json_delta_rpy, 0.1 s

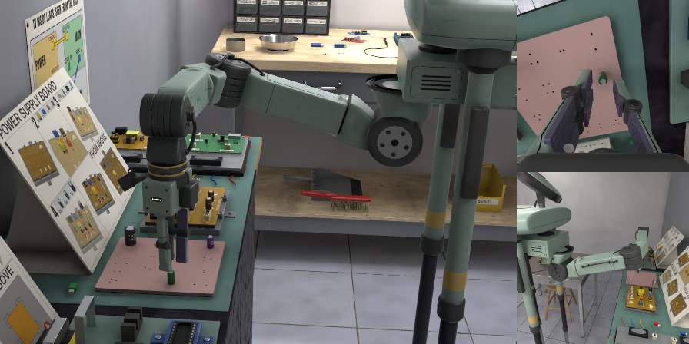R 615 363 61, -1 0 -100, 23 97 0, 25. Base. Camera 374 1487 669, 8 -93 -37, -100 -9 2

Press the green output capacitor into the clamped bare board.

{"arm": {"position": {"x": -0.3, "y": 0.3, "z": -4.1}}}
